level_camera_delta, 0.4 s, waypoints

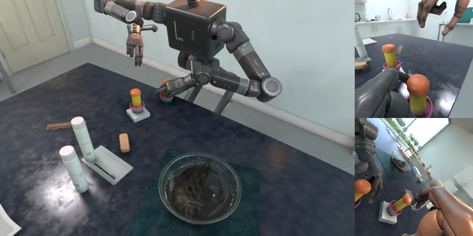R -190 563 1063, -11 91 -40, 25 -36 -90, 62, tips 15 8 124, 24 85 125, 6 86 125, -10 40 66, -21 39 60. L -45 698 1020, -35 80 49, 90 14 42, 94, tips 15 9 124, 23 -99 126, 6 -102 125, -10 -40 66, -21 -39 59. Base. Camera 765, 0 65 76, 100 -1 0

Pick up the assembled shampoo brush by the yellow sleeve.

R498500500500500500501t500500500i500500500m500500500r500500500l501500500 L494488504480525500478t500490500i500510499m500512500r500500500l500500499 B500500500
